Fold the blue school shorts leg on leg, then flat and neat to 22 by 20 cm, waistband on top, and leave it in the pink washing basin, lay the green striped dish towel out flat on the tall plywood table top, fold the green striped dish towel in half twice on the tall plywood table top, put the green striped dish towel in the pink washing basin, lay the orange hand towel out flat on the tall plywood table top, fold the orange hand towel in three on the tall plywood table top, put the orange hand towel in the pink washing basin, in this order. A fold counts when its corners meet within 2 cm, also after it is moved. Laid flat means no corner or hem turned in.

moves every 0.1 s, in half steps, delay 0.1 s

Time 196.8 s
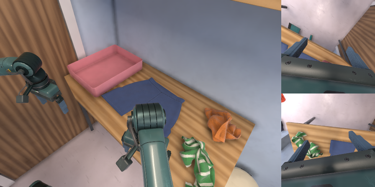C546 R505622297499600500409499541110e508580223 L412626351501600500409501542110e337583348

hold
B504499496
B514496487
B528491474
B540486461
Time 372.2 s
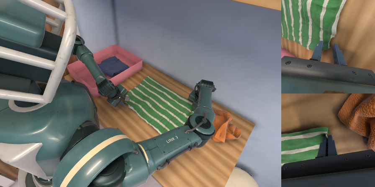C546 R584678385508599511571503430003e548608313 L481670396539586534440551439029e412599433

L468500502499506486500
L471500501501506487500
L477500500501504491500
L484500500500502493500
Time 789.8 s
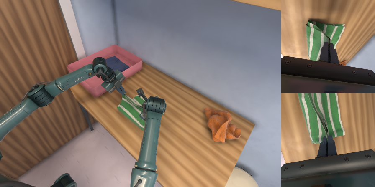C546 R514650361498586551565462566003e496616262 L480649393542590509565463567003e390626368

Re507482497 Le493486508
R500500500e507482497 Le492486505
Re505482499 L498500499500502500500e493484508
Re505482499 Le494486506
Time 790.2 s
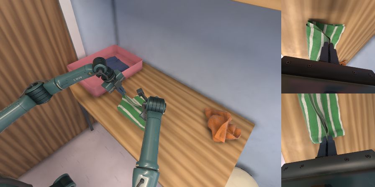C546 R514650361498586551565462566003e497613261 L480648393542590509565463567003e388622369

R500500500e505480499 Le495486501
Re505478499 Le495480501
R502500501e504478498 L500500500e493478503
Re503482499 Le496482502
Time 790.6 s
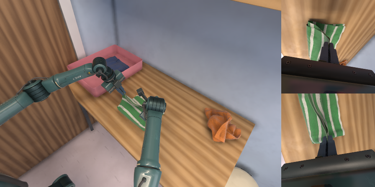C546 R514650361498586551565462566003e498608260 L480648393543590508565463566003e387618370

R500500500e501486498 L500500500e497488501
Re501490498 Le497492501
R500496500e500492500 L500498500e500494500
R500496500e500496500 Le500494500
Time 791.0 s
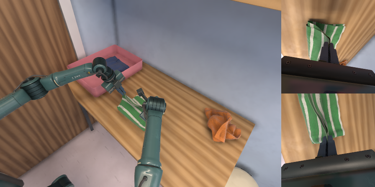C546 R514650361498586551565462566003e499606260 L480648393543590508565463566003e386617370

Re500496500
hold
hold
hold
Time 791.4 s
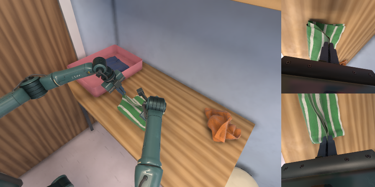C546 R514650361498586551565462566003e499605260 L480648393543590508565463566003e386616370

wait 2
R498500499 L498498499 B501500500
R498500496 L498500496 B502500500
R498500496 L496500495 B503500500
R496500495 L496500495 B504500500
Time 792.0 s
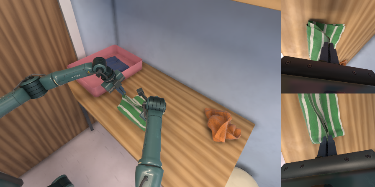C546 R515650361498586551565462566003e500605260 L480648393543590509565463566003e386616371

R492500493 L494500494 B505500500
R492500490 L491500492 B506500500
R490500489 L489500491 B507500500
R488500488 L488500488 B508500500
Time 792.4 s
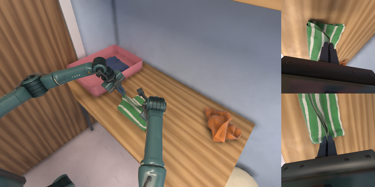C546 R515650361498586551565462566003e503605259 L480648393543590509565463566003e385617373

R487500487 L488502486 B509500500
R488500486 L486500485 B510500500
R486500485 L484500484 B510500500
R484500484 L484500484 B511500500
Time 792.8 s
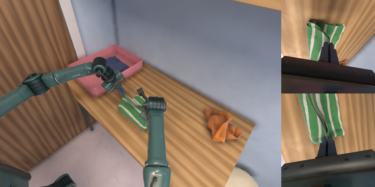C546 R514650361498586551565462566003e507605259 L480648393543590509565463566003e385618378

R482500483 L482500483 B512500500
R481500481 L481500481 B514500500
R480500479 L479500480 B515500500
R478500478 L480500479 B515500500
